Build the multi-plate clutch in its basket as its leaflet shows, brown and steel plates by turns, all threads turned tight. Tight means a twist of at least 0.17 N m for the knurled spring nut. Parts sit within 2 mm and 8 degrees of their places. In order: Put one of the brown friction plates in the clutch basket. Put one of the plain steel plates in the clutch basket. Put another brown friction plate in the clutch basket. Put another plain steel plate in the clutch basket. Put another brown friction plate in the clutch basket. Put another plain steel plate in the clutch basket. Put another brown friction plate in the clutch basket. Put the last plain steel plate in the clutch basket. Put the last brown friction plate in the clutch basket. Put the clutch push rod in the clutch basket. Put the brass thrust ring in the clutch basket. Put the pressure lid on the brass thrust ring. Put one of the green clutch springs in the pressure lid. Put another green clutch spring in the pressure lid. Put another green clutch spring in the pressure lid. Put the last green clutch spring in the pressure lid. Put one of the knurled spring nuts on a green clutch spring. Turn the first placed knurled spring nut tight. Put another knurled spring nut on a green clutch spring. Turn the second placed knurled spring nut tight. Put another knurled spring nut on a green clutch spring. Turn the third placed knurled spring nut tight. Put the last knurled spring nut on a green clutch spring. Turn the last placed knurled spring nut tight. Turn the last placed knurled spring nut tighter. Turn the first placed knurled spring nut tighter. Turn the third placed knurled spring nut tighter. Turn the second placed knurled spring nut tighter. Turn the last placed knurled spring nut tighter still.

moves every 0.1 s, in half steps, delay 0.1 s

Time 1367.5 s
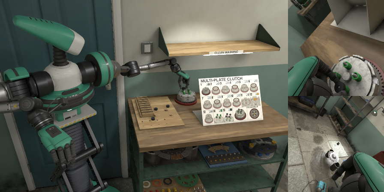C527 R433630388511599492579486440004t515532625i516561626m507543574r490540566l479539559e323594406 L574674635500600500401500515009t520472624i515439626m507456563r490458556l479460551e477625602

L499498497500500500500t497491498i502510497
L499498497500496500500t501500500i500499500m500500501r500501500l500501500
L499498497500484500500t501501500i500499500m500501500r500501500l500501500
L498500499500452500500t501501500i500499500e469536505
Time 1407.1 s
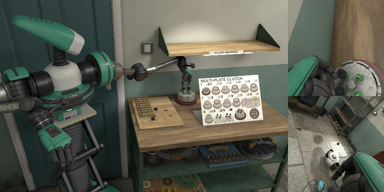C527 R433630388511599492579486440004t515532625i516561626m507543574r490540566l479539559e323594406 L577668633484598486426479437026t515481624i515425625m506457574r490460566l478461559e489627591

L511516497
L520510498
L521504503
L523504500i501498501
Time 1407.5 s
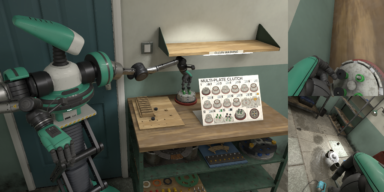C527 R432630388511599492579486440004t515532625i516561626m507543574r490540566l479539559e323594406 L577671634484598486426479436025t515481624i514426625m506457574r490460566l479461559e490626590

L523500493
L520500486
L516498481i502502500
L511498478
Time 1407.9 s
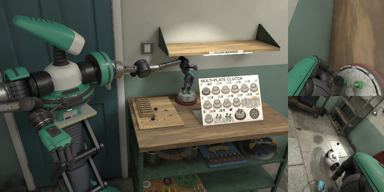C527 R433630388511599492579486440004t515532625i516561626m507543574r490540566l479539559e323594406 L582671633484598486426479436028t515481624i514421626m506457574r490460566l478461559e494620588

L504498477i502505500
L497500477
L490498482i500505500
L490492485
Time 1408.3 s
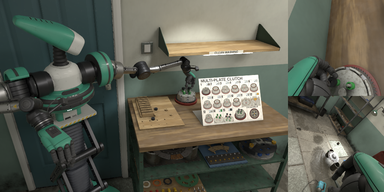C527 R433630388511599492579486440004t515532625i516561626m507543574r490540566l479539559e323594406 L582671628484598486426479437026t515481624i516424626m506457574r490460566l479461559e494622587

L496484488i499501499
L499480497
L497482510i499498500
L484490527
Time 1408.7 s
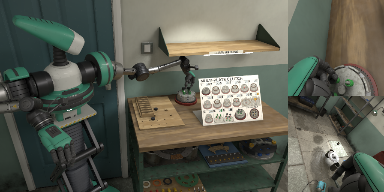C527 R433630388511599492579486440004t515532625i516561626m507543574r490540566l479539559e323594406 L581668627484598486426479436025t515481624i515427625m506457574r490460566l478461559e492626588

L469498540
L468508534
L477516519
L495518504
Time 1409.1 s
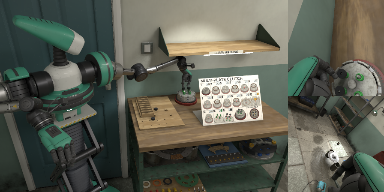C527 R433630388511599492579486440004t515532625i516561626m507543574r490540566l479539559e323594406 L576669634484598486426479437026t515481624i515425625m506457574r490460566l478461559e489627591

L511516497
L520508498
L521504503
L523504500i501497500
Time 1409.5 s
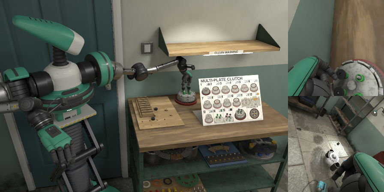C527 R432630388511599492579486440004t515532625i516561626m507543574r490540566l479539559e323594406 L577671634484598486426479436025t515481624i514427625m506457574r490460566l479461559e490626590

L523502493
L521500485
L518498483
L511498478i502503500
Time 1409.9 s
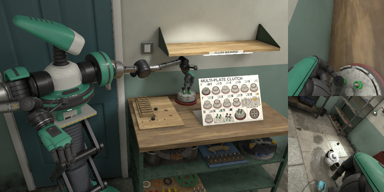C527 R433630388511599492579486440004t515532625i516561626m507543574r490540566l479539559e323594406 L582671633484598486426479436028t515481624i514421625m506457574r490460566l479461559e494620588

L504498477i502505500
L496500479
L490498482i500504500e475532515
L490492485i499503500
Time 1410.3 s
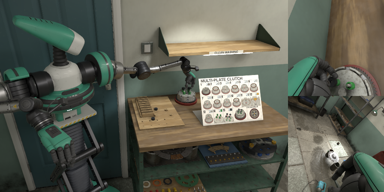C527 R433630388511599492579486440004t515532625i516561626m507543574r490540566l479539559e323594406 L583671629484598486426479436026t515481624i516424625m506457574r490460566l478461559e494622587

L496484488
L499482497
L496482511i499499500
L481488528
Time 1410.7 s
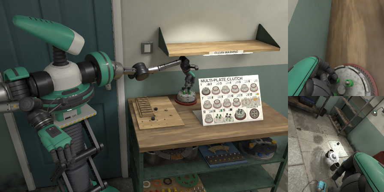C527 R433630388511599492579486440004t515532625i516561626m507543574r490540566l479539559e323594406 L581668627484598486426479436025t515482624i515427625m506457574r490460566l479461559e491625589

L470498538i500498500
L469510533i500499500
L479516520
L494518506
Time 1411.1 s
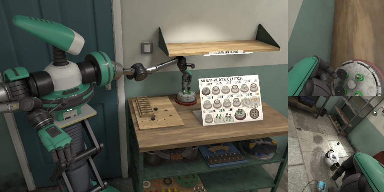C527 R433630388511599492579486440004t515532625i516561626m507543574r490540566l479539559e323594406 L576669634484598486426479437026t515481624i515425625m506457574r490460566l478461559e489627591

L509514496
L518508497
L522504502
L524504498
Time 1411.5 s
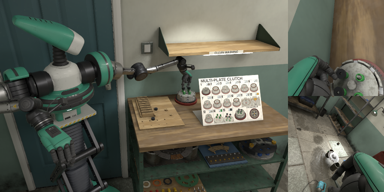C527 R432630388511599492579486440004t515532625i516561626m507543574r490540566l479539559e323594406 L577671634484598486426479436025t515481624i514426625m506457574r490460566l478461559e489626591

L525502494i501498500
L522500487i502499500
L518498483i502502500
L511498478i502504500
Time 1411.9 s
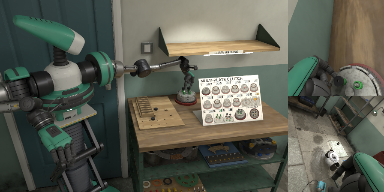C527 R433630388511599492579486440004t515532625i516561626m507543574r490540566l479539559e323594406 L582672633484598486426479436028t515481624i515421625m506457574r490460566l479461559e494619588

L503498479
L494500478i500505500
L490498482i500504500
L492492486
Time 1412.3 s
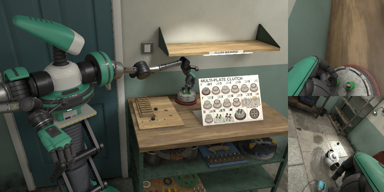C527 R433630388511599492579486440004t515532625i516561626m507543574r490540566l479539559e323594406 L582671628484598486426479436026t515481624i516424626m506457574r490460566l479461559e494622588

L496484488
L498480496i499500500
L494482510i499499500
L478488533i499498500
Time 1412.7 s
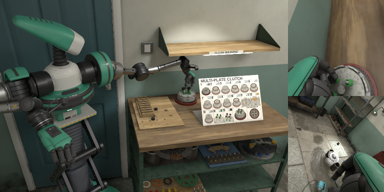C527 R433630388511599492579486440004t515532625i516561626m507543574r490540566l479539559e323594406 L581669627484598486426479436025t515481624i516426625m506457574r490460566l479461559e491625589

L460496548
L466500538
hold
hold
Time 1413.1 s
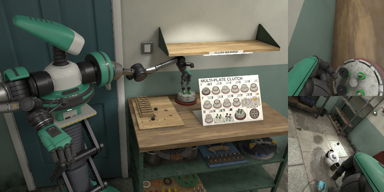C527 R432630388511599492579486440004t515532625i516561626m507543574r490540566l479539559e323594406 L575667635484598486426479436026t515481624i515425625m506457574r490460566l479461559e488627592

L501500498
L501502498
L499508497
L499516497502500501500
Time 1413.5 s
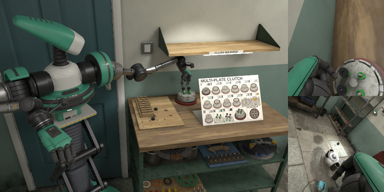C527 R433630388511599492579486440004t515532625i516561626m507543574r490540566l479539559e323594406 L575668634484598486426479436026t515481624i515425625m506457574r490460566l479461559e488627592

L505518496
L512516496
L520510498
L522504502
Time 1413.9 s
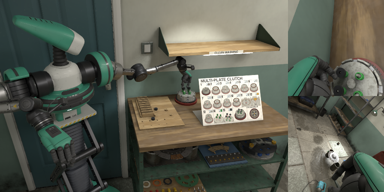C527 R433630388511599492579486440004t515532625i516561626m507543574r490540566l479539559e323594406 L576671634483598487426479436025t515481624i514425625m506457574r490460566l479461559e489628591

L524500498
L524498491
L522498487i502501500
L516498484i502503500
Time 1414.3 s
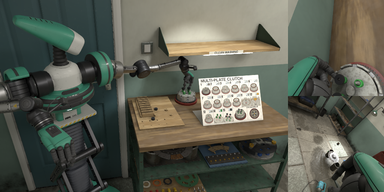C527 R433630388511599492579486440004t515532625i516561626m507543574r490540566l479539559e323594406 L581672634483598487426479436028t515481624i514421626m506457574r490460566l479461559e494621588

L510498480i502505500
L504498477i502506500
L497500477
L490498482i500505499
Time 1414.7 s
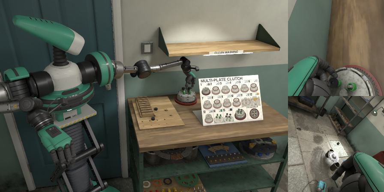C527 R433630388511599492579486440004t515532625i516561626m507543574r490540566l479539559e323594406 L583671629484598487426479436026t515481624i516424626m506457574r490460566l479461559e495620587

L490490485i499501499e478524513
L496484488i499499500e488508509
L499482497i499498500e498494503
L497484510e499492502
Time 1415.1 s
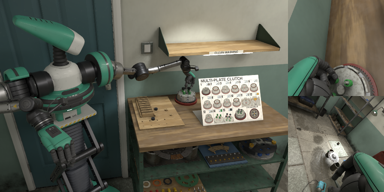C527 R433630388511599492579486440004t515532625i516561626m507543574r490540566l479539559e323594406 L582669627484598487426479436025t515481624i516426625m506457574r490460566l479461559e491625589

L484488527e489500510
L469498540e482512515
L468508534e477518514
L477516519
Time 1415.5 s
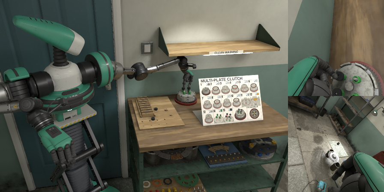C527 R433630388511599492579486440004t515532625i516561626m507543574r490540566l479539559e323595406 L577668632484598487426479436026t515481624i515425625m506457574r490460566l479461559e490626591

L494518506
L511516497
L520508498
L522504502i500498501
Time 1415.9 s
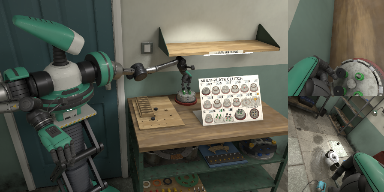C527 R432630388511599492579486440004t515532625i516561626m507543574r490540566l479539559e323594406 L577671634484598487426479436025t515481624i514427625m506457574r490460566l479461559e488627592

L524504498i501497501
L523504493
L521504485i502499501
L516500481
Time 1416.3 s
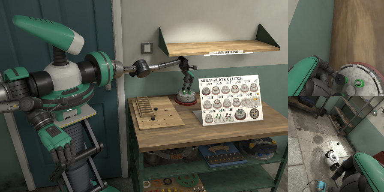C527 R433630388511599492579486440004t515532625i516561626m507543574r490540566l479539559e323594406 L581672634484598487426479436027t515481624i514421626m506457574r490460566l479461559e493620589

L511498478i502504500
L503498479
L496500479i500504499
L490498482i500504499
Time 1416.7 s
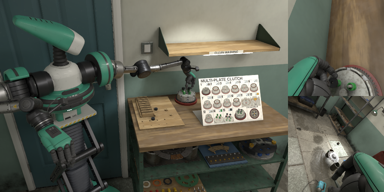C527 R433630388511599492579486440004t515532625i516561626m507543574r490540566l479539559e323594406 L583671629484598487426479436027t515481624i516423626m506457574r490460566l479461559e495620587

L492490486
L497484489
L499482497i499500500
L494484510i499499500
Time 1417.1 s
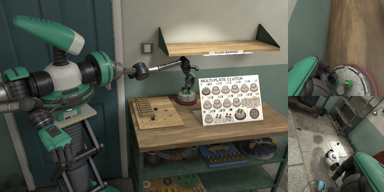C527 R433630388511599492579486440004t515532625i516561626m507543574r490540566l479539559e323594406 L582669627484598487426479436025t515481624i516426625m506457574r490460566l479461559e491625589

L481488528
L470496538
L469508533i500499500
L477516519
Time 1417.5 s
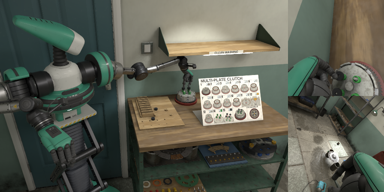C527 R433630388511599492579486440004t515532625i516561626m507543574r490540566l479539559e323594406 L577668632484598487426479436026t515481624i515425625m506457574r490460566l479461559e490625591

L494520506
L511516497
L520508498
L522504502
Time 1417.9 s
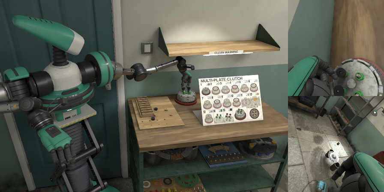C527 R432630388511599492579486440004t515532625i516561626m507543574r490540566l479539559e323594406 L576671634484598487426479436025t515481624i514427624m506457574r490460566l479461559e489627591

L525504497
L526504492i501496501
L523504486
L518500483i502502501
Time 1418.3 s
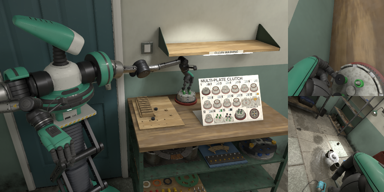C527 R432630388511599492579486440004t515532625i516561626m507543574r490540566l479539559e323594406 L581672634484598487426479436028t515481624i514421625m506457574r490460566l479461559e493620589

L510496480i501504500
L503496479i501504500
L494500478
L490498482i500503500
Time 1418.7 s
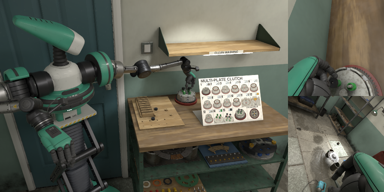C527 R432630388511599492579486440004t515532625i516561626m507543574r490540566l479539559e323594406 L583671629484598487426479436026t515481624i516424626m506457574r490460566l479461559e495620587

L492492486
L497484489
L499482497
L494484510i499499500
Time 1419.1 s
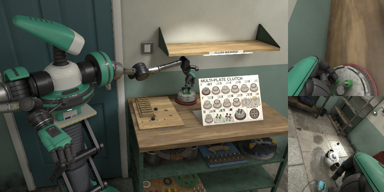C527 R433630388511599492579486440004t515532625i516561626m507543574r490540566l479539559e323594406 L582669627484598487426479436025t515481624i516426626m506457574r490460566l479461559e492625589

L476490532
L460496548
L466500538
hold
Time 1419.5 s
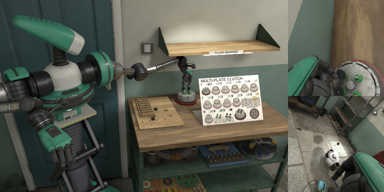C527 R433630388511599492579486440004t515532625i516561626m507543574r490540566l479539559e323594406 L577668632484598487426479436026t515481624i515425626m506457574r490460566l479461559e489626591

hold
hold
hold
hold
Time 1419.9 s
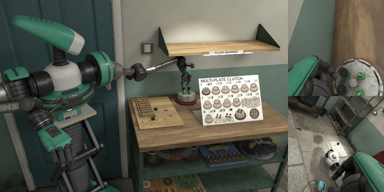C527 R433630388511599492579486440004t515532625i516561626m507543574r490540566l479539559e323594406 L576668634484598487426479436026t515481624i515425626m506457574r490460566l479461559e488627592

L497506501e492502505
L497514501499498497500
L504518498
L512516496
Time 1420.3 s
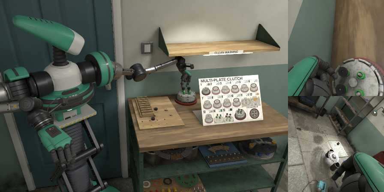C527 R433630388511599492579486440004t515532625i516561626m507543574r490540566l479539559e323594406 L575670634485598487426480436026t515481624i515425626m506457574r490460566l479461559e487628592

L520510498500502500500
L521504503
L524500498i501499500
L523498493
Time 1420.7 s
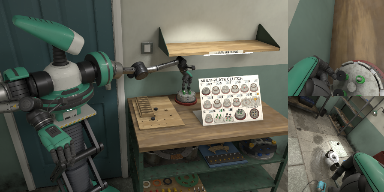C527 R432629388511599492579486440004t515532625i516561626m507543574r490540566l479539559e323594406 L578672635484598487426479436026t515481624i514425626m506457574r490460566l479461559e490624591

L520498486i502500500
L515498483500500500500
L511498478i502504499
L504498477i501505499
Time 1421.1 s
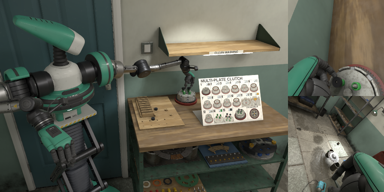C527 R433630388511599492579486440004t515532625i516561626m507543574r490540566l479539559e323594406 L582672633484598487426480436028t515481624i515421626m506457574r490460566l479461559e494620588

L497500477i501506499
L490498482
L490490485i500504500
L496484488i499501500
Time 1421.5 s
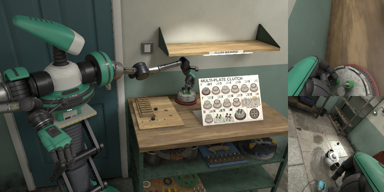C527 R433630388511599492579486440004t515532625i516561626m507543574r490540566l479539559e323594406 L582671628485598487426480436025t515481624i516426625m506457574r490460566l479461559e492624589

L499482497i499499501
L496484511
L483488529i499498500
L469498540
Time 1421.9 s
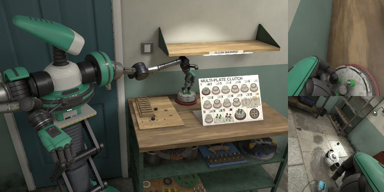C527 R433630388511599492579486440004t515532625i516561626m507543574r490540566l479539559e323594406 L581668628485598487426480436025t515481624i515426626m506457574r490460566l479461559e491625590

L469508533
L478516517
L495518504
L508516498
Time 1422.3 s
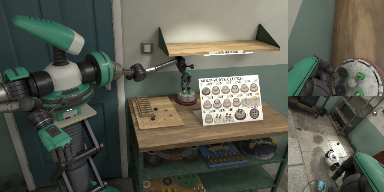C527 R432630388511599492579486440004t515532625i516561626m507543574r490540566l479539559e323594406 L575670634485598486426480436026t515481624i515425625m506457574r490460566l479461559e487628592

L520508498
L521504503
L523502500i501498501
L523500493
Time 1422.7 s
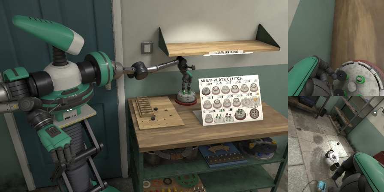C527 R432630388511599492579486440004t515532625i516561626m507543574r490540566l479539559e323594406 L578671635484598487426479436025t515481624i514426625m506457574r490460566l479461559e491624590

L522498487i502500501
L518498483
L511498478
L504498477i501505499
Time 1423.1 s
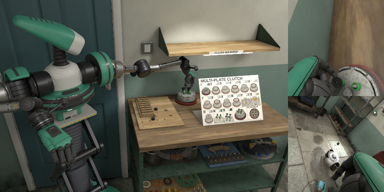C527 R433630388511599492579486440004t515532625i516561626m507543574r490540566l479539559e323594406 L583672632484598487426479436027t515481624i515421626m506457574r490460566l479461559e495619588

L495500478i501505499
L488500481
L492492486e483516513
L497484489i499503499
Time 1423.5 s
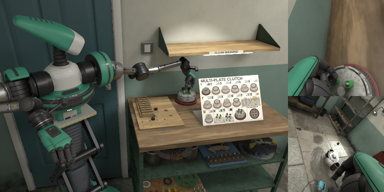C527 R433630388511599492579486440004t515532625i516561626m507543574r490540566l479539559e323594406 L582671628485598487426480436026t515481624i517425625m506457574r490460566l479461559e492625589

L499480497i499501500
L494482510i499499500
L476490532i499498500
L460496548
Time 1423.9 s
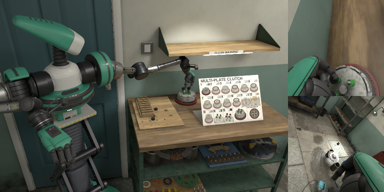C527 R433630388511599492579486440004t515532625i516561626m507543574r490540566l479539559e323594406 L581668628485598487426480436025t515481624i515426625m506457574r490460566l479461559e491624590

L466500538i500499500
hold
hold
hold
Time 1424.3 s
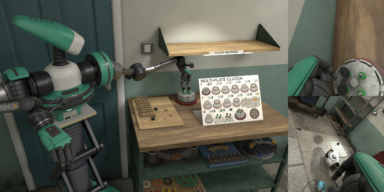C527 R432629388511599492579486440004t515532625i516561626m507543574r490540566l479539559e323594406 L575668635485598486426480436026t515481624i515425625m506457574r490460566l479461559e487627593

hold
hold
L511500502506478494500t500495500i500504500
L525502501512458491500
